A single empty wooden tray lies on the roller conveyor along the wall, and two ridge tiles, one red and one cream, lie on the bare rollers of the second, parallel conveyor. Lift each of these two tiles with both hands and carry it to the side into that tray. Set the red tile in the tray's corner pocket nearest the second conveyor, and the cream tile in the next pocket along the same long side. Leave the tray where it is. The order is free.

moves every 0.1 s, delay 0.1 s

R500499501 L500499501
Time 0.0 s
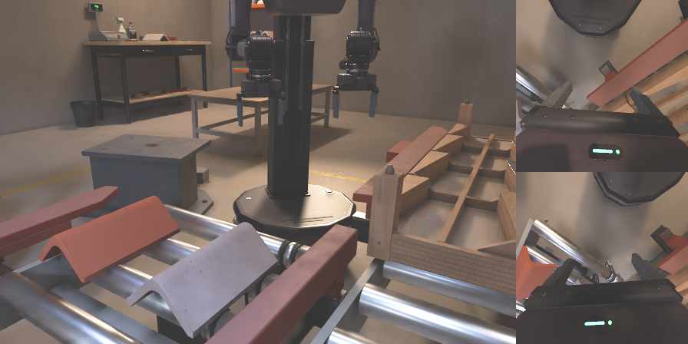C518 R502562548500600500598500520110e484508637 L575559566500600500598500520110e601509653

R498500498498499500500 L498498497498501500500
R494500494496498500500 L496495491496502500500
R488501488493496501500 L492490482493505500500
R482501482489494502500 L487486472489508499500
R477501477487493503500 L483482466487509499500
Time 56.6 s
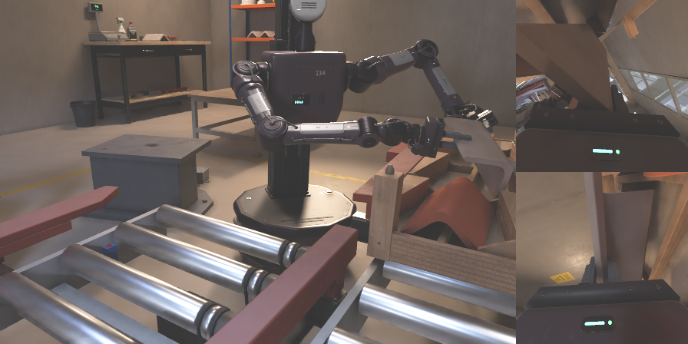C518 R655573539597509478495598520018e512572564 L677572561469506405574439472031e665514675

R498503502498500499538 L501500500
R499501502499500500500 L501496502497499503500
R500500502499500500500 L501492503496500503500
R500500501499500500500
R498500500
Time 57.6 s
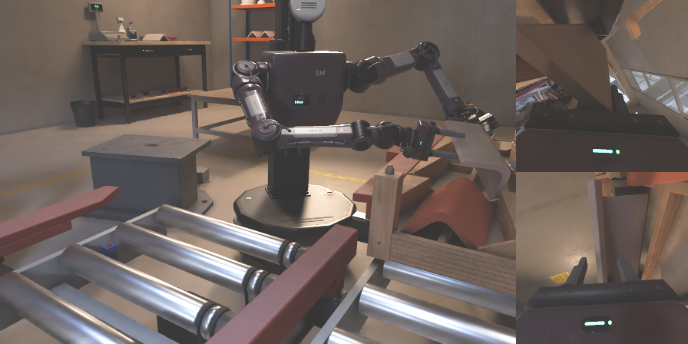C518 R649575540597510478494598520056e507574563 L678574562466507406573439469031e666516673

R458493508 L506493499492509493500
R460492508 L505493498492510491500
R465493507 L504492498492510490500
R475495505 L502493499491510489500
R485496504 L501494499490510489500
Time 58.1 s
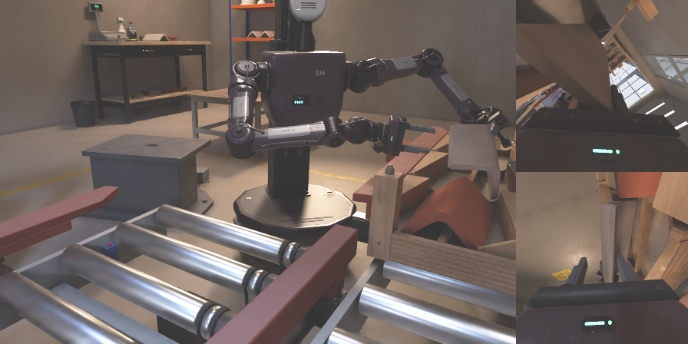C518 R629573545597510478494598520056e487577563 L681574562447511416551425458031e669522669

R492497502 L499495500490509489500
R497498501 L497495501489507489500
L495497503489506488500
L493498504488506488500
L492499505488506488500
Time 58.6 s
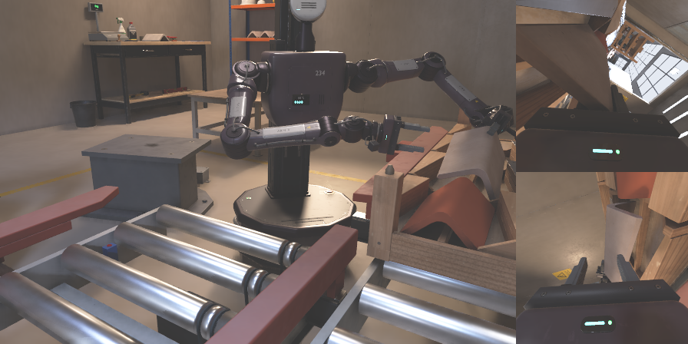C518 R626572545597510478494598520056e483577563 L681576564436518425520410462031e670525666

L491501505488505489500
L490501506488505489500
L491501505489504490500
L493499504491503494500
L495497502492502498500
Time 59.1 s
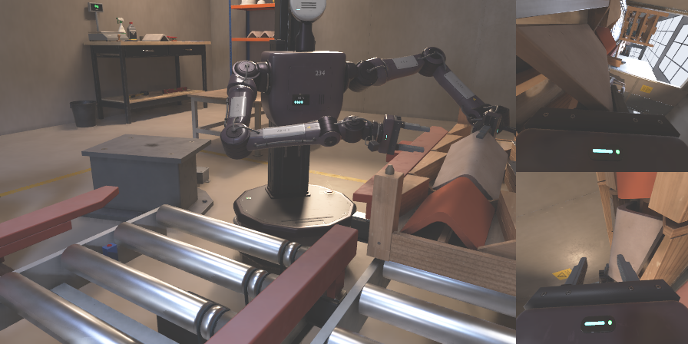C518 R626572545597510478494598520056e483577563 L677580567434524429492404475031e670521666

L496495501
hold
hold
hold
hold
R498499501 L498493498
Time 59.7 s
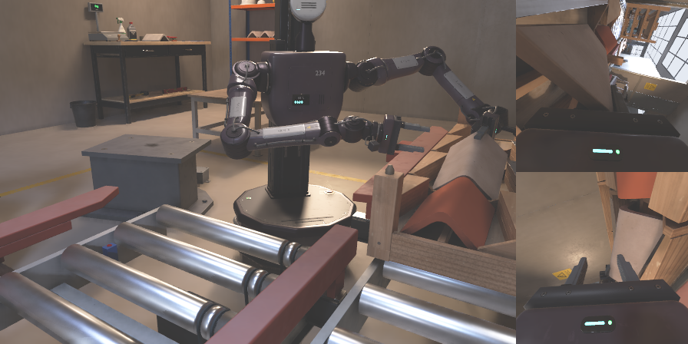C518 R626572545597510478494598520056e483577563 L676581568434525430489403477031e670520666

L496494497
R497498501 L496494497
R498498501
hold
hold
hold
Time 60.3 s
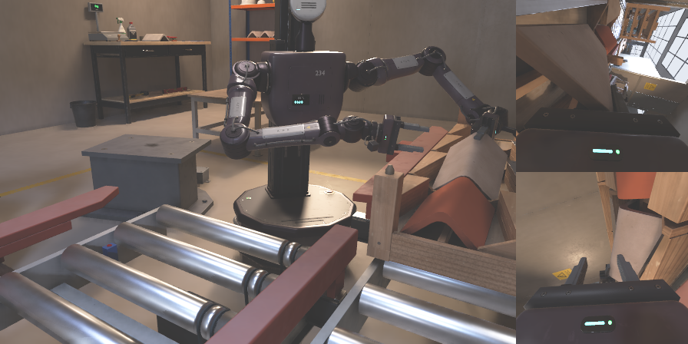C518 R626572545597510478494598520056e483578563 L676581567434525430489403477031e670520665

L497494497495501503500
L496496495495501504500
L497499496493500505500
L499502498492500506500
L500504500491500506500
L500505502491500506500
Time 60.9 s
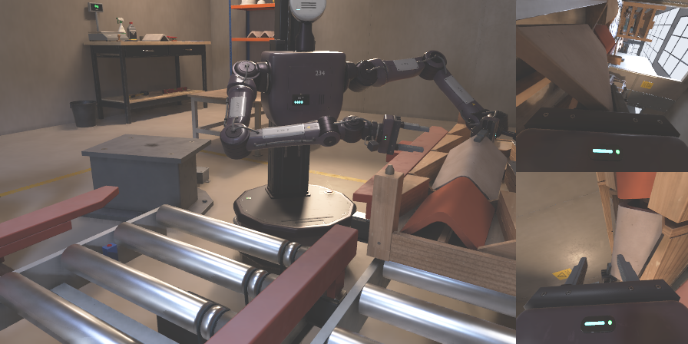C518 R626572545597510478494598520056e483578563 L676583566432520429492402480031e671525664

L501505502491500505500
L499504502492500505500
L498501502493500505500
L496502501498500500540
L496499499500500499540
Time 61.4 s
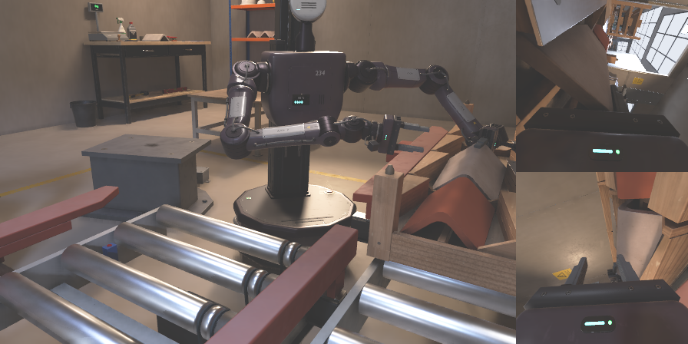C518 R626572545597510478494598520056e483577563 L678589568431509428498401490031e672539659

L497497499499500501540
L497498500499500502540
L497499500500500501540
L498500500500501500540
L498499500500501500538
